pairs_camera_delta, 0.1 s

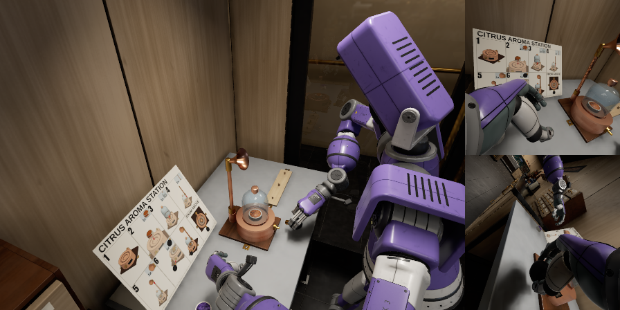R 244 254 1080, -43 72 54, -68 13 -72, 40, tips 15 20 124, 24 74 125, 6 75 125, -10 43 56. L -1 319 849, 40 23 89, 86 23 -44, 44, tips 15 -17 124, 24 -76 125, 6 -76 125, -10 -40 66. Base. Camera 1749, -5 -83 -55

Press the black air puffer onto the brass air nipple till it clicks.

R: position x=+7 y=+15 z=-17 rotation rx=+7.0 ry=-6.8 rz=+0.5 grip=-15 thumb thumb_x=+2 thumb_y=+28 thumb_z=-8 index index_x=-2 index_y=-14 index_z=-3 middle middle_x=-1 middle_y=-15 middle_z=-5 ring ring_x=+0 ring_y=+0 ring_z=+0 | L: position x=+0 y=+0 z=+0 grip=+1 thumb thumb_x=+0 thumb_y=+0 thumb_z=+0 index index_x=+0 index_y=+0 index_z=+0 middle middle_x=+0 middle_y=+1 middle_z=+0 ring ring_x=+0 ring_y=+0 ring_z=-1
